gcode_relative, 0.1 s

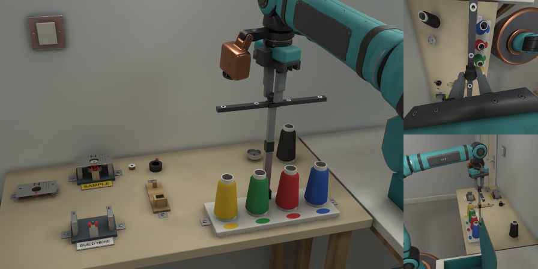R 573 -110 305, -1 0 -100, -100 5 1, 27. Camera -184 581 734, 74 -48 -47, -54 -84 1

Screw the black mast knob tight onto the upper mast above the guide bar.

G91 G1 X0.0 Y0.0 Z0.0 A-0.1 B0.0 C-11.9 S19.2
